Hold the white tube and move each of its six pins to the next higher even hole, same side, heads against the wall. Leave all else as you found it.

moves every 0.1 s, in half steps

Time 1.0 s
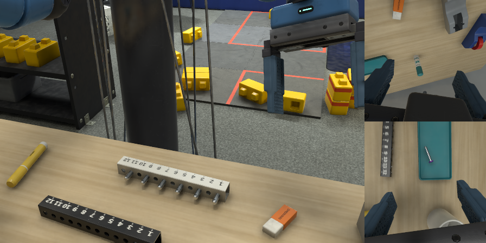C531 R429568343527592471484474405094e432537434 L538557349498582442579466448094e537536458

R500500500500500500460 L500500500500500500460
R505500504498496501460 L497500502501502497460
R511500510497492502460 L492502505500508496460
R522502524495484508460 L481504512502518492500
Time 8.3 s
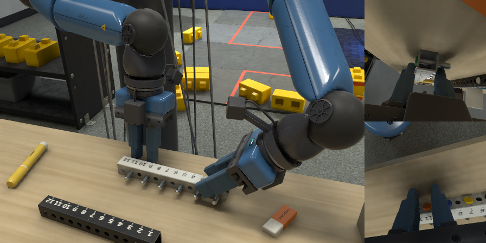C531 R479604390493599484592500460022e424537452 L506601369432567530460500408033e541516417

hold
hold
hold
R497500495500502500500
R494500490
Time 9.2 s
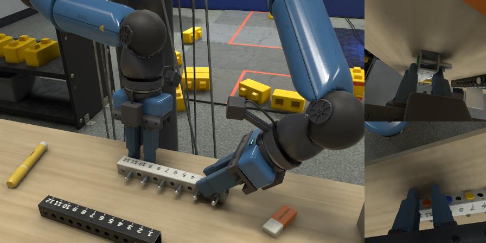C531 R478604388493598484591500459022e424537452 L506601369432567530460500408025e541516417

hold
R500500500
hold
hold
hold
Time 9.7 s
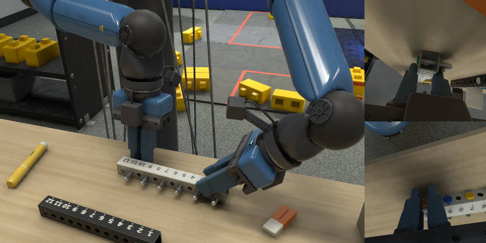C531 R478604388493598484591500459012e424537452 L506601369431567530460500408025e541516417

R504500510
R508500521
R514500534
R519500540
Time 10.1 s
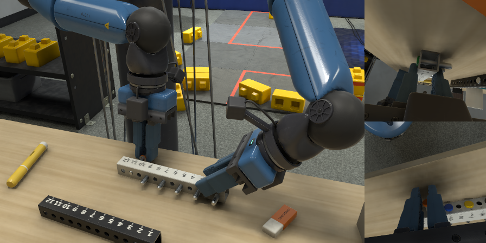C531 R480604393492598483591500459012e423537452 L506601369431567530460500408025e541516417

R516500537
R514498529
R508498521
R506500513
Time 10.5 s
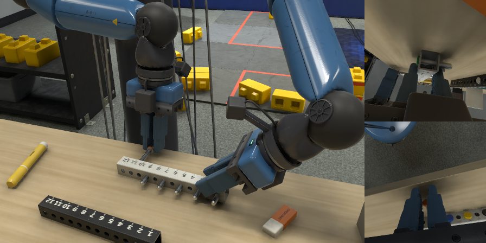C531 R483604399493598484591500459012e420536451 L506601369431567530460500408025e541516417

hold
R501500502
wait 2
R490498504
R483498506
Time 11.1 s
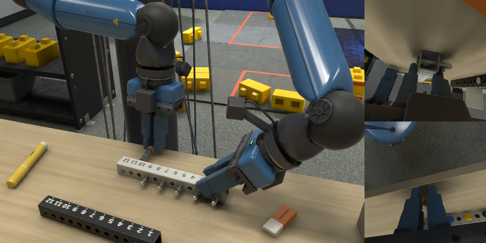C531 R483604399493598484591500459012e420536452 L506601369431567530460500408025e541516417

R483500506
R486500504
R490500499
R494500494
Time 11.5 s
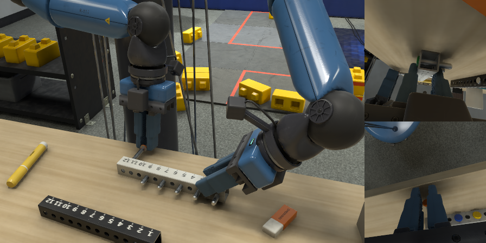C531 R479604400493598484591500459012e417536454 L506601369431567530460500408025e541516417

R496498490
R496498490
hold
hold
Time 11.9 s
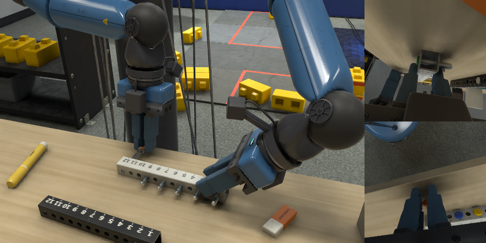C531 R478604399493598484591500459012e418536454 L506601368431567529461500408025e541516417

hold
R495500489
R490500478
R490500478
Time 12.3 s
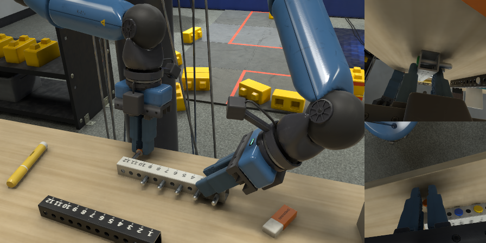C531 R477604396493598484591500459012e419536454 L506601369431567529461500408025e541516417

R492500479
R489500476
R488500474
R492500479
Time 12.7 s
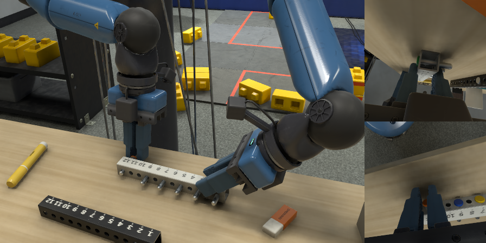C531 R475604391493598484591500459012e421536455 L506601369431567529461500408025e541516417

R494500487
hold
R499500498
hold
hold
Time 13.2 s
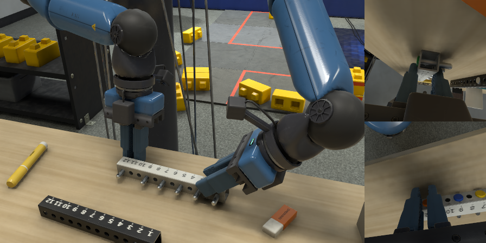C531 R474604389493598484591500459012e422536455 L506601369431567529461500408025e541516417

R500500500500500500510
hold
hold
hold
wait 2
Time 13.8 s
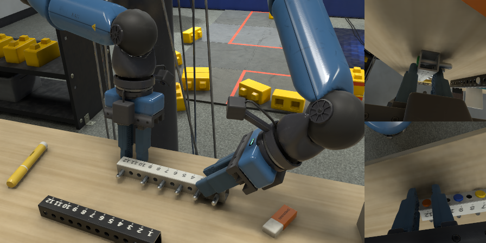C531 R474604389493598484591500459022e422536454 L506601369431567529461500408025e541516417

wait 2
R502498506
R506498513
R514500510
R520500501
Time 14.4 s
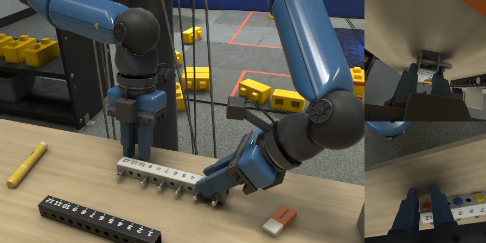C531 R476604391493598484591500459022e421536454 L506601369431567529460500408025e541516417

R536500489
R549500480
R543498478
R527498483
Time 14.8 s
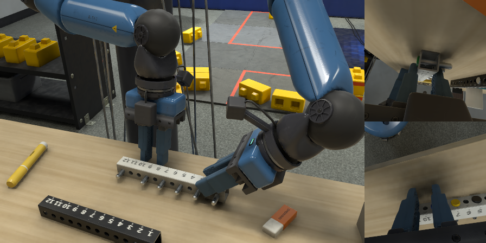C531 R484604387492598484591500459022e428537448 L506601369431567529460500408025e541517417

R513500491
hold
hold
hold
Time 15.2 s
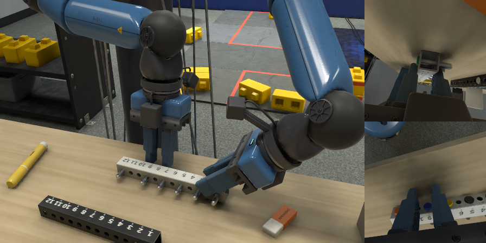C531 R486604386493598484591500459022e429538447 L506601369431567529460500408025e541516417

R497498495
R496500490502498499500
R496500490
R496500493
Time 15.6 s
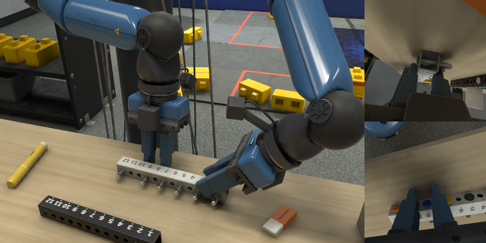C531 R485604385493599484592500460022e430538447 L506601369431567529460500408025e541516417

hold
hold
R502498499498500501477 L501498502
hold
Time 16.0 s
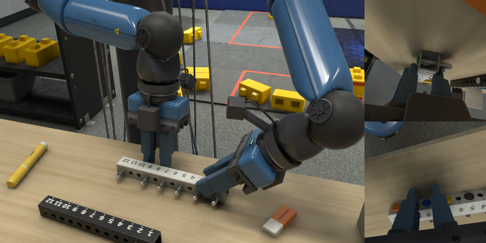C531 R485604384493598484592500460022e430538446 L506601369431567529461500408025e541517418

R500500500
hold
hold
hold
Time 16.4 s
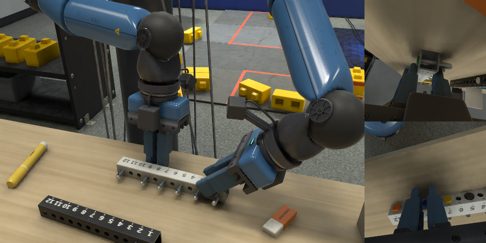C531 R485604384493598484592500460012e430538446 L506601369431567529461500408025e541517418

hold
hold
R504500510
R508500521
R514500534
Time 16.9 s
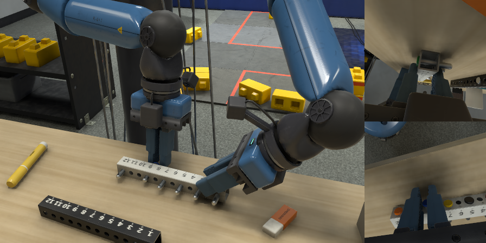C531 R486604387493598484592500460012e429538447 L506601369431567529460500408025e541517418

R517498541
R516498537
R512500530
R508500521
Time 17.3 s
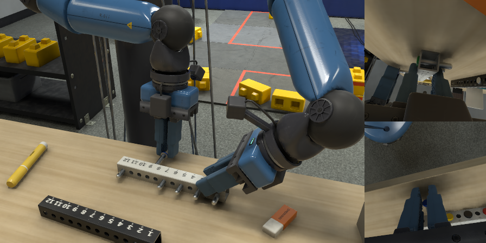C531 R490604395493598484592500460012e427537447 L506600369432567530460500408025e541517418

R506500513
hold
hold
R501498502
hold
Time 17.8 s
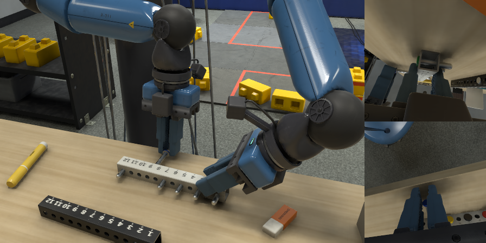C531 R490604396493598484592500460012e427537447 L506600369432567530460500408025e541517418

R498500501
R490500504
R482498509
R484498508
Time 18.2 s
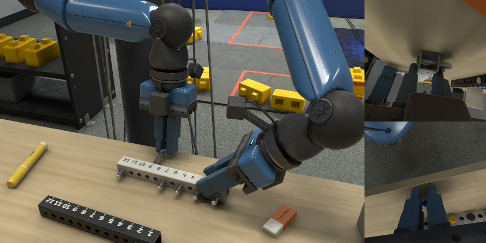C531 R488604397493598484592500460012e425537448 L506601369432567530460500408025e541517418

R487500506
R490500499
R494500494
R496500490
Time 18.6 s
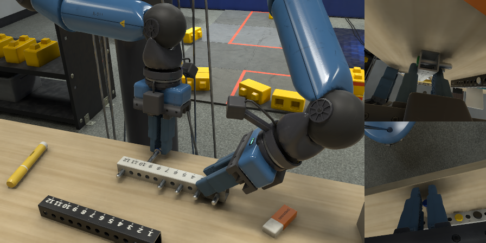C531 R486604397493598484592500460012e424537449 L506600369432567530460500408025e541517418

R496498490
R498498494
hold
hold
hold
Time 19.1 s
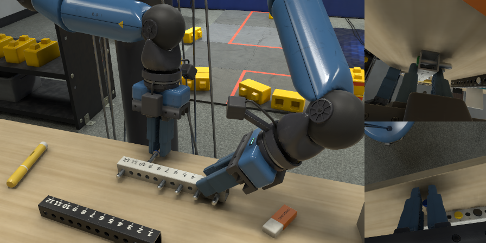C531 R486604395493598484592500460012e424537449 L506600369432567530460500408025e541517418

R495500489
R490500478
R490500478
R491500482500500500500
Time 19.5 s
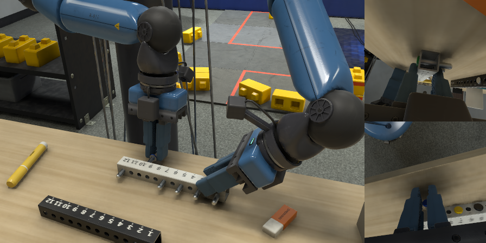C531 R484604392493598484591500460012e425537449 L506600369432567530460500408025e541517418

R490500478
R488500474
R489500479
R494500487
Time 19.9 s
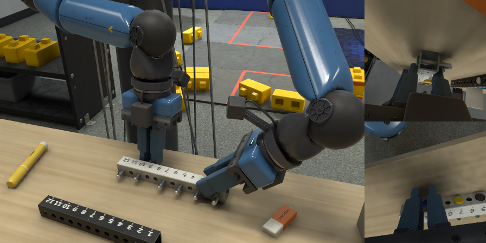C531 R482604387493598484591500460012e427537449 L506600369432567530460500408025e541517418

R497500495
hold
hold
R500500500500500500510
hold
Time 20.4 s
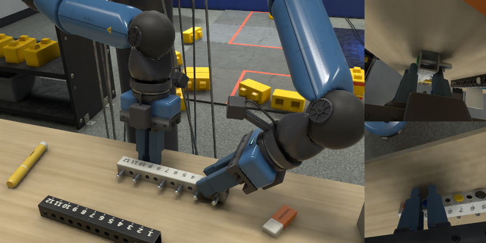C531 R482604386493598484592500460012e427537449 L506600369432567529460500408025e541517418

hold
hold
hold
hold
R502498506
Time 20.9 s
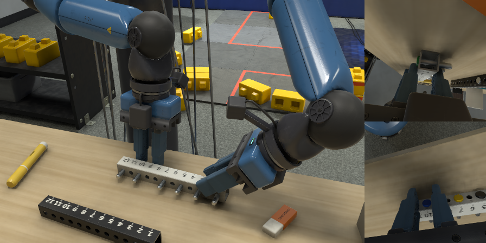C531 R482604386493598484592500460022e427537449 L506600369432567530460500408025e541517418

R506498513
R514500510
R521500503
R536498489
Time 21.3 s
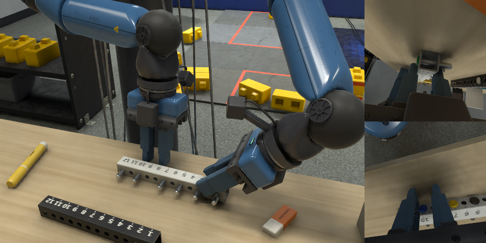C531 R484604388493598484591500460022e428537448 L506600369432567529460500408025e541517418

R548498479
R543500478
R528500484
R513498491
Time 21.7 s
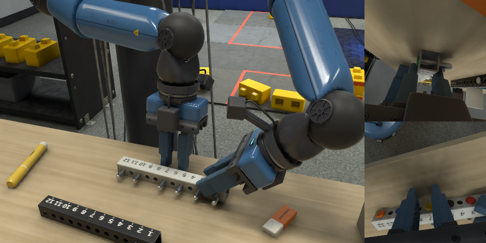C531 R493604383493598484591500460022e435538442 L506601369432567530460500408025e541517418

hold
hold
hold
R497500495
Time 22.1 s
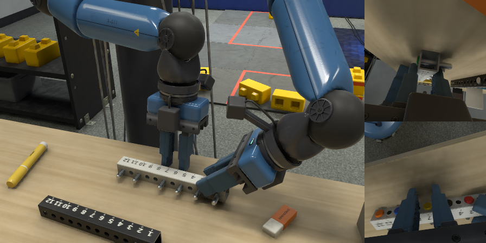C531 R493604383493598484592500460022e435538442 L506600369432567530460500408025e541517418

R496500490500502500500
R496500490
hold
R499498498
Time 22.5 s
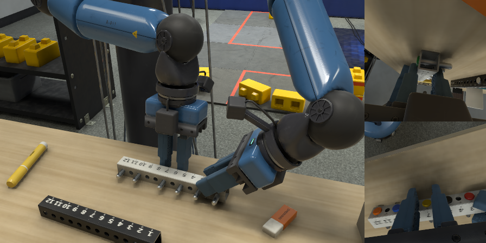C531 R493604381493599484591500459022e436538441 L506601369432567530460500408025e541517418

R499498498500500500477
hold
hold
R500500500
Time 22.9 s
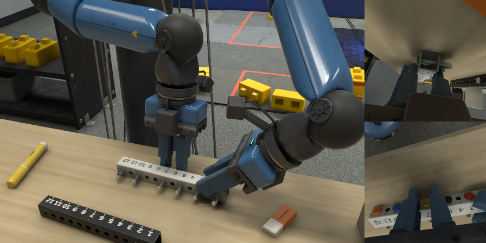C531 R493604381493599485591500459014e436538441 L506600369431567529461500408025e541517418

hold
hold
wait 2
R504500510
R508500521
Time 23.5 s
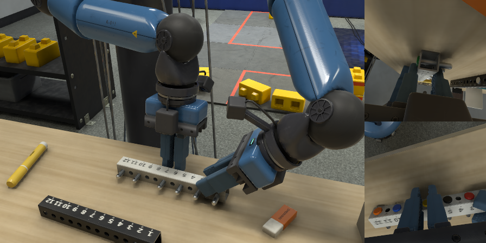C531 R493604382493599484591500459012e436538441 L506601369431567529461500408025e541517418

R514500534
R517500541
R518498539
R512498530
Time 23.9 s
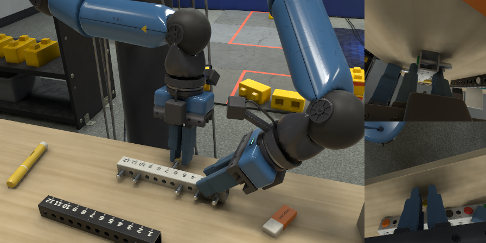C531 R496604390493598484591500459012e434538443 L506601369432567529460500408025e541517418

R508500521
R506500513
hold
hold
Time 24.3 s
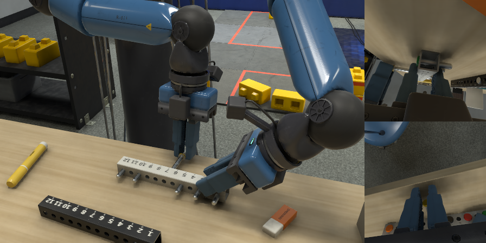C531 R498604393493599484591500459012e434538443 L506601369432567530460500408025e541517418

hold
R492498505
R483498511
R482500509
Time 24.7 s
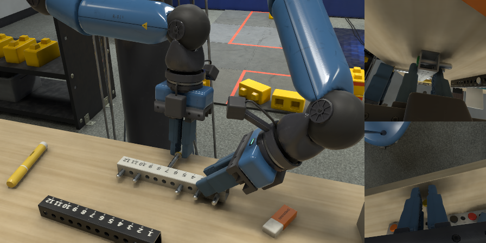C531 R496604394493599484591500459012e432538444 L506601369432567530460500408025e541517418

R486500504
R492500498
R495500496
R495500492
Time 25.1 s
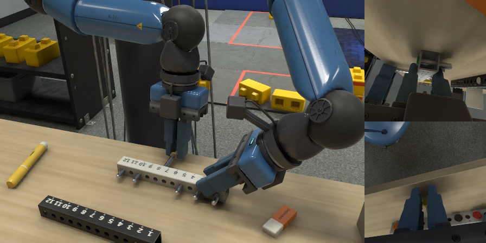C531 R494604394493599484591500459012e430538445 L506600369432567530460500408025e541517418

R495498489
hold
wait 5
R501498502
hold
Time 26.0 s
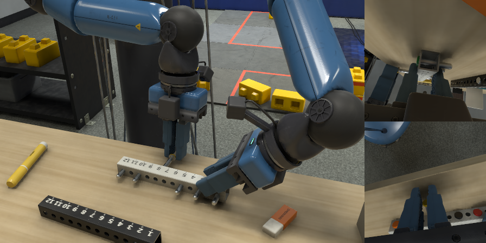C531 R493604392493599485591500459012e431538445 L506600369432567530460500408025e541517418

hold
hold
R495498489
R489500479
R489500476
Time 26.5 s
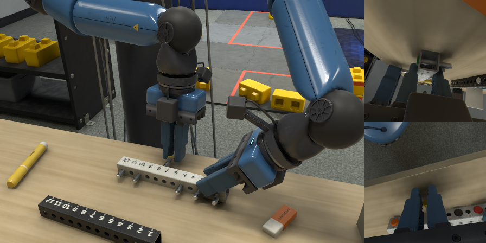C531 R492604390493599485591500459012e431538445 L506600369432567530460500408025e541517418

R490500480
R490498478
R488498474
R490498478
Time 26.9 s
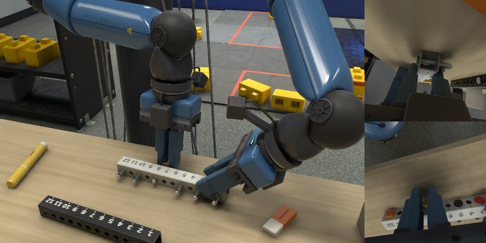C531 R490604385493599485591500459012e432538444 L506600369432567529460500408025e541517418

R494500487
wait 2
R500498500
hold
R500498500500500500510
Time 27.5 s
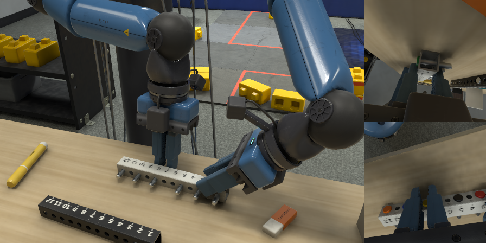C531 R489604383493599485591500459012e433538444 L506600369432567529460500408025e541517418

hold
hold
hold
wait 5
L500498500500500500513
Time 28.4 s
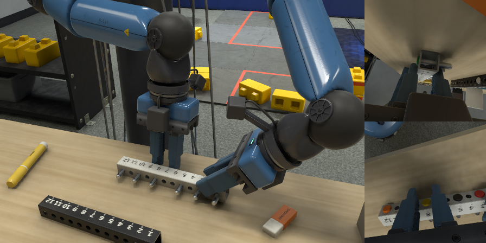C531 R489604383493599484591500459022e433538444 L506601369432567529460500408025e541517418

hold
hold
hold
hold
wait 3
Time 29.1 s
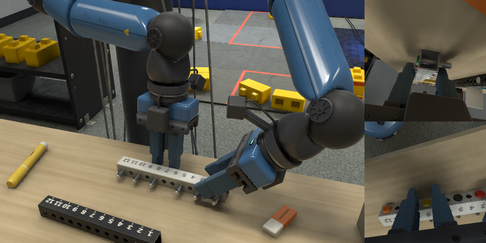C531 R489604383493599484591500459022e433538444 L506600369432567529460500408038e541517418

R500498504 L500498500
R502494506 L500492500
R501488509500500496500 L498484501
R499482510497502492500 L499480503497502499500
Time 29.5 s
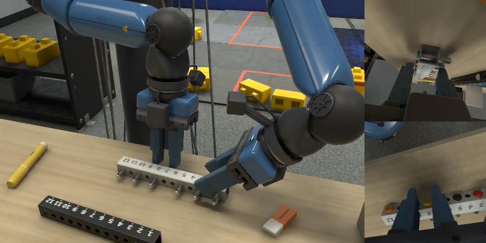C531 R489602384495599484591498459022e432538445 L506598368432567529460500408038e541519420

R496480509495508482500 L500478504492508503500
R494478506494518473500 L500476507483516504484
R489478505495530463500 L501480513469526503500
R488478503498542452500 L502488522456536502500
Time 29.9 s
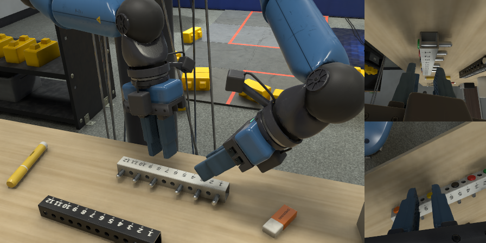C531 R488598386515597480579476444022e424537452 L506594371435571527447483417024e540524428

R485480502502552447500 L502492525446546497500
R483482499507558444527 L502496525439554489500
R481488496514560441500 L502500525437558483500
R480492494519558440500 L500504526438560478500
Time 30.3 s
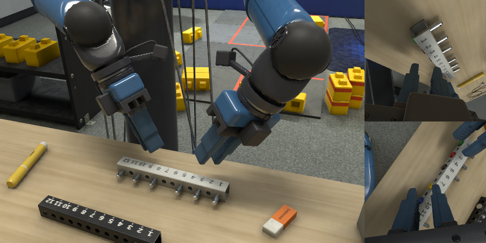C531 R484594385545585474532457416024e419533468 L507593376452586514417461460022e537532445

R479494492523554440500 L496508524443564474500
R479496490529552441500 L491510520448566471500
R479498490532550446500 L489512516453564468500
R479498490534544452500 L487516513460558466500
